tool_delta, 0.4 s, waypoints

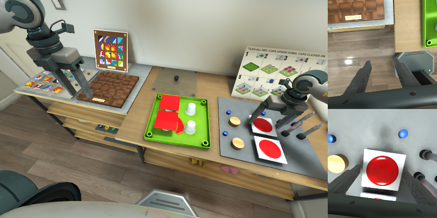R 505 533 354, -1 100 0, 97 1 -24, 116. L -319 329 360, 0 100 0, 99 0 -17, 60. Base. Camera 587, 0 76 64, 100 0 0

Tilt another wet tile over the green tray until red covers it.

R500501514500500500500 L500500500 B500500500
